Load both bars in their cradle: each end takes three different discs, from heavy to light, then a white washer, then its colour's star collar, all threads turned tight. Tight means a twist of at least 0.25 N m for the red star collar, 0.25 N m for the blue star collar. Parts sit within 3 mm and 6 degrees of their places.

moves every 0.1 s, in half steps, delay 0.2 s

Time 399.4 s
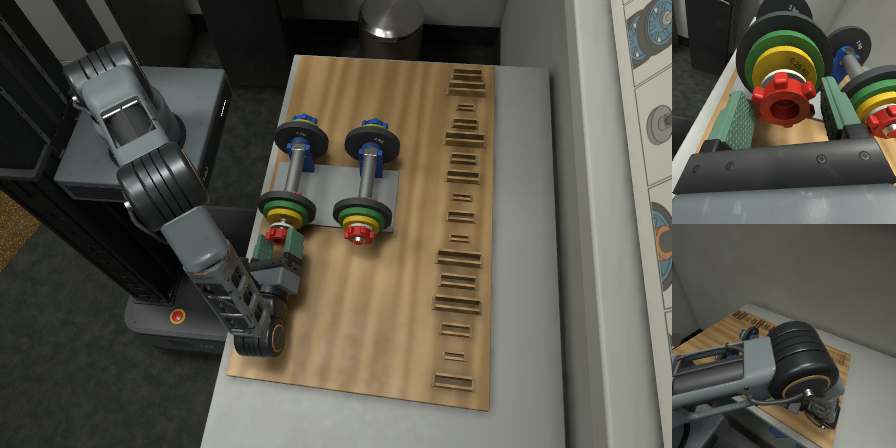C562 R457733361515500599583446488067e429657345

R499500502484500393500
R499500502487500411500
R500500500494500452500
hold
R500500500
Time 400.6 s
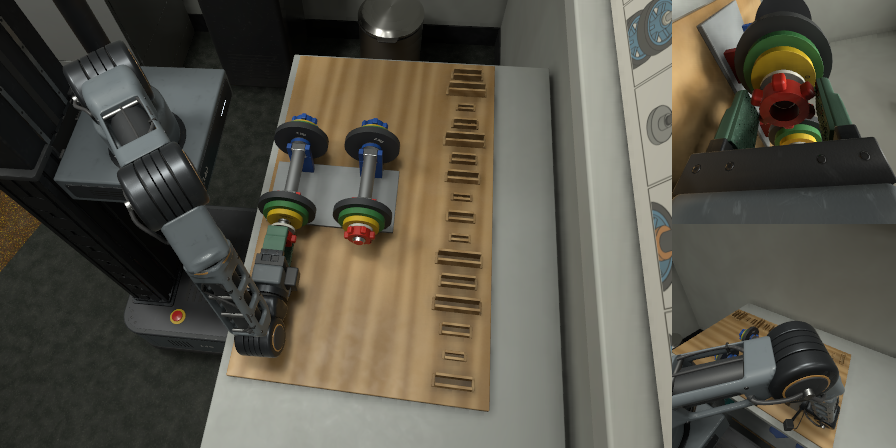C562 R457733361515500599499400500058e429657345

R502500501509500561490
R501500502513500594500
R501502502514500607500
R501502502515500609500
R501502502515500609500
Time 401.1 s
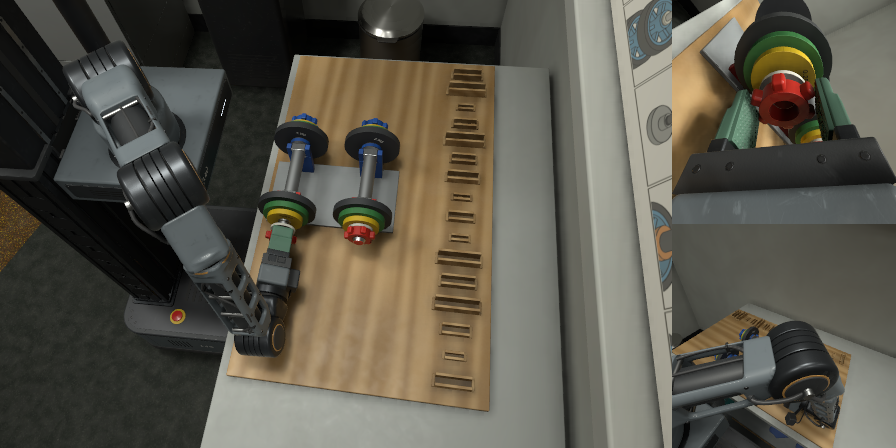C562 R457733361515500599536407495057e429657345

R501502502516500607500
R499502502516500607500
R499502502516500607500
R499502502515498609500
R499502502515498609500
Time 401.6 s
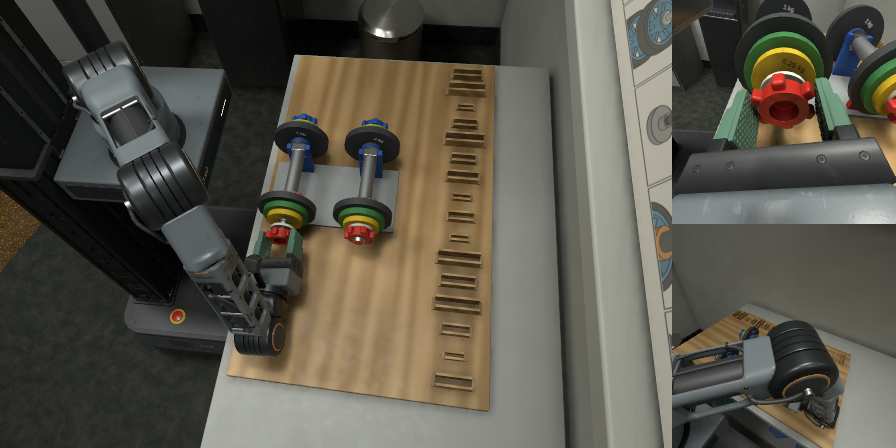C562 R457733362515500599596478485057e429657345

R499502502515498609500
R499502502515498609500
R499502502516498607500
R499502502515498609500
R499502502515498609500
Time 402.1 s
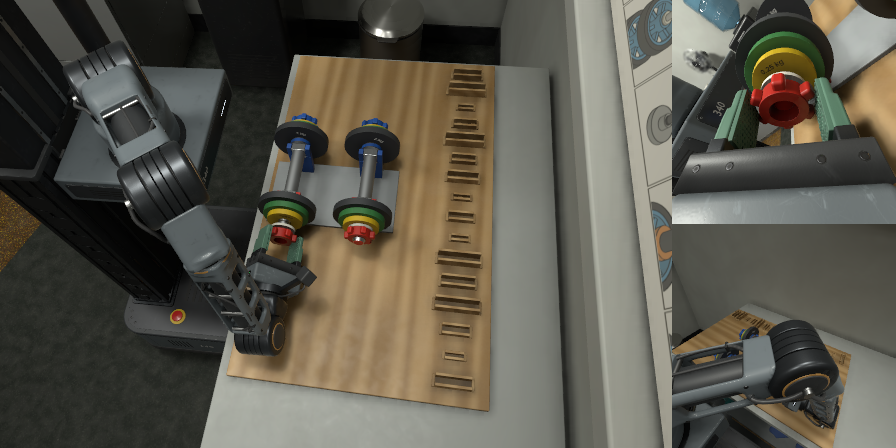C562 R457733362516500599578562488057e429657345

R499500502513498588510
R499500502506498548500
hold
R500500500502500501500
R500500500498500479500
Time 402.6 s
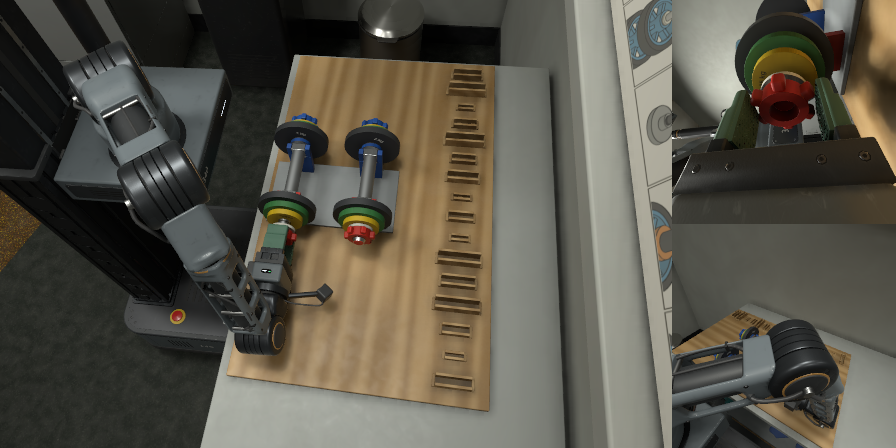C562 R457733362515501599503600499058e429657345

R500500500491500439500
R500500500487500406500
R500500500486500393500
R500500500486500393500
R500500500484500393500
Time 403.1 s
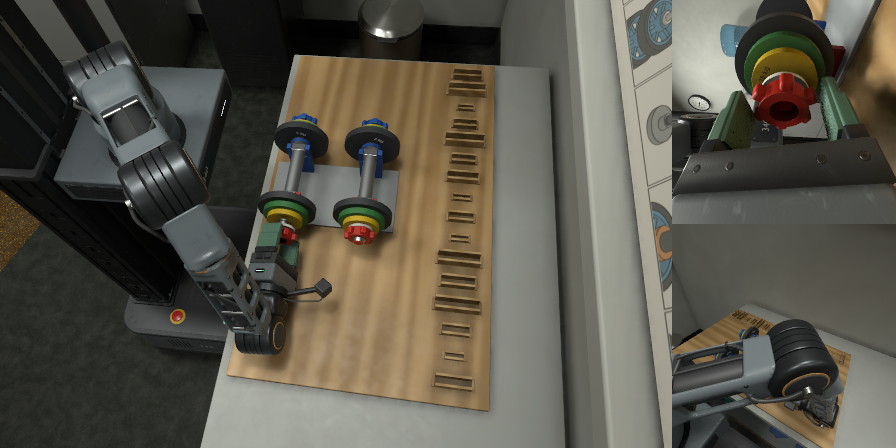C562 R457733362515500599528596495067e429657345

R500500500484500393500
R500500500484500393500
R500500500484500393500
R500500500485500391500
R500500500485500391500
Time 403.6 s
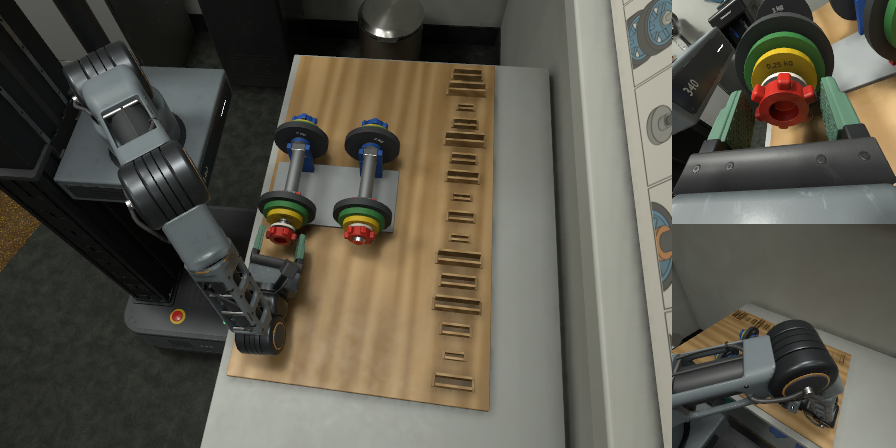C562 R457733362515500599597521485067e429657345

R500500500486500393500
R500500500484500393500
R500500500484500393500
R500500500485500391500
R500500500486500393500
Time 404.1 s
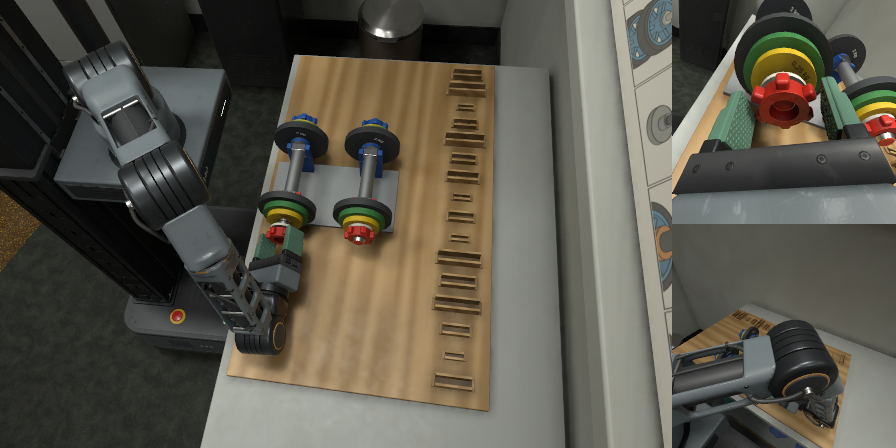C562 R457733362515500599571430489067e429657345

R500500500489500413500
R500500500493500454500
hold
hold
R500500500500500500460
